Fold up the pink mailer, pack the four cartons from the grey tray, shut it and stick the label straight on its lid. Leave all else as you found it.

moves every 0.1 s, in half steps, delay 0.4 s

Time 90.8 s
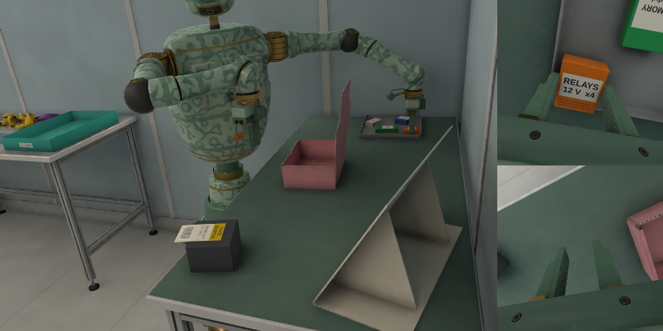C522 R491601541500600500556500583030e421551524 L647638644500600500536500593049e595550682

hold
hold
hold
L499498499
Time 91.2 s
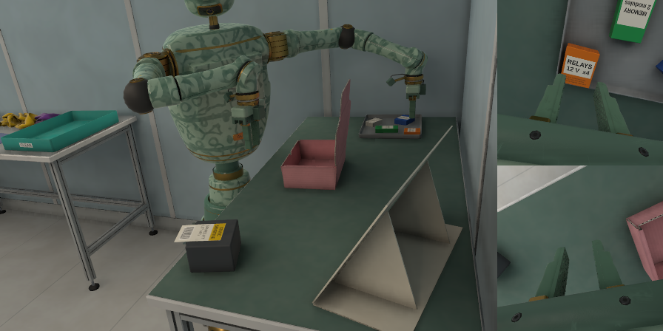C522 R491601541500600500556500583030e421551524 L647625644500600500536500593036e593547688

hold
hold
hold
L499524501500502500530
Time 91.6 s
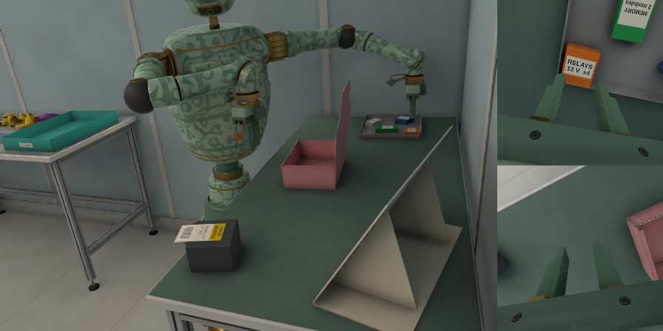C522 R491601541500600500556500583030e421551524 L647626644500600500536500593036e593547687

L499552501
L499564501500502500500
L500558503499502499500e508506473
L500542503e505506482
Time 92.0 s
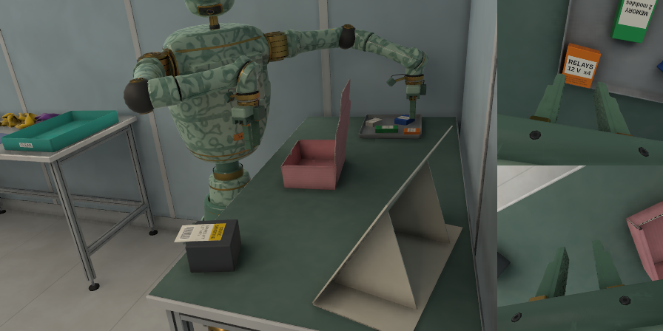C522 R491601541500600500556500583030e421551524 L647626644500600500537500593037e593547687

L500522503
L502510511
L507502523
L509500530
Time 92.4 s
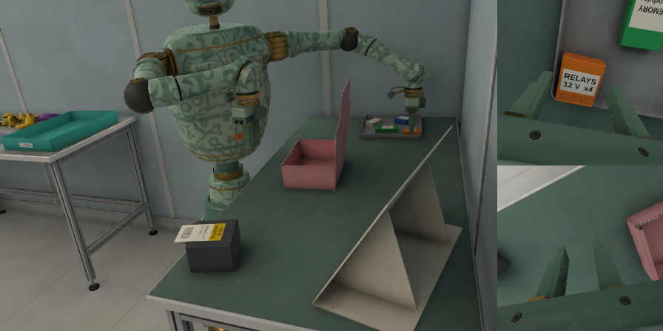C522 R491601541500600500556500583030e421551524 L647639644500600500538500592066e595550682

L507500529
L504508516
L499516501
L499514496
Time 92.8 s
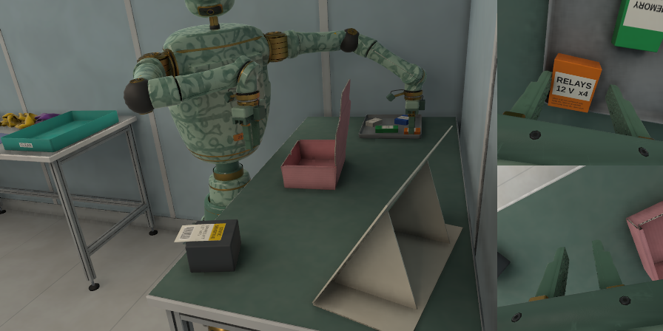C522 R491601541500600500556500583030e421551524 L648641647500600500538500592066e595551682

hold
hold
hold
L499498501500500500470
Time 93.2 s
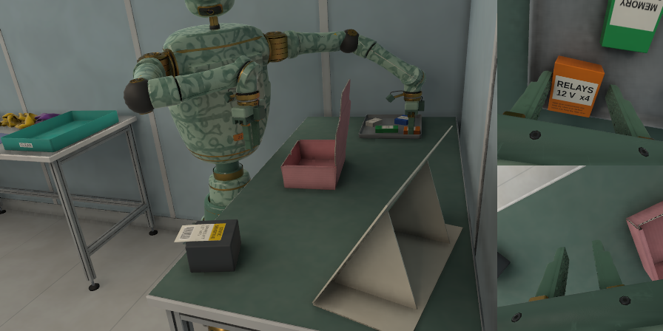C522 R491601541500600500556500583030e421551524 L648643650500600500538500592066e594551682

hold
hold
hold
hold
hold
